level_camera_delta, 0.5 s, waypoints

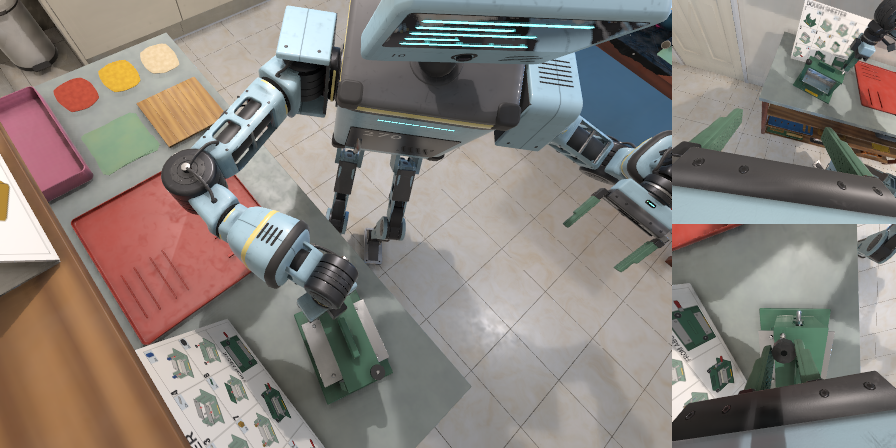R 42 774 148, 0 100 0, 80 0 60, 29. L 565 595 242, -58 62 -52, -68 -1 74, 110. Base. Camera 947, 8 91 40, 100 -9 0

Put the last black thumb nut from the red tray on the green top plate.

R497519503499500499471 L500500500500500500500 B500500500
